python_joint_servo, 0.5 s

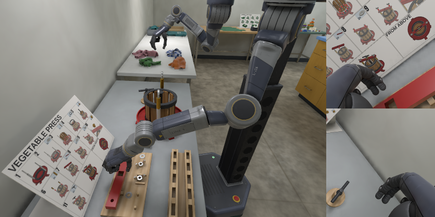R joints 106 48 -58 109 69 -92 -23, 341 -460 363, 0 0 -100, 99 12 0, 46, tips 15 16 124, 24 77 125, 7 77 125, -10 40 66, -22 39 60. L joints 36 46 -74 44 54 -32 -9, 624 243 74, 0 0 -100, -97 25 0, 46, tips 15 -16 124, 24 -77 125, 6 -78 125, -10 -40 66, -22 -39 60. Torso joints 711. Base. Camera 548 718 666, -17 -82 -55, -98 19 1
right.servo_j([1.853, 0.845, -1.019, 1.903, 1.205, -1.613, -0.404])
right.gripper.move(0.046)
right.move_thumb(0.015, 0.016, 0.124)
right.move_index(0.024, 0.077, 0.125)
right.move_middle(0.007, 0.077, 0.125)
right.move_ring(-0.010, 0.040, 0.066)
right.move_little(-0.022, 0.039, 0.060)
left.servo_j([0.635, 0.799, -1.298, 0.774, 0.937, -0.555, -0.152])
left.gripper.move(0.046)
left.move_thumb(0.015, -0.016, 0.124)
left.move_index(0.024, -0.077, 0.125)
left.move_middle(0.006, -0.078, 0.125)
left.move_ring(-0.010, -0.040, 0.066)
left.move_little(-0.022, -0.039, 0.060)
torso.move(0.711)
base.move(0.000, 0.000, 0.000)

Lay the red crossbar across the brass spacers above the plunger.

right.move_little(-0.021, 0.039, 0.060)
left.servo_j([0.567, 0.786, -1.268, 0.652, 1.018, -0.484, -0.251])
left.move_little(-0.021, -0.039, 0.060)
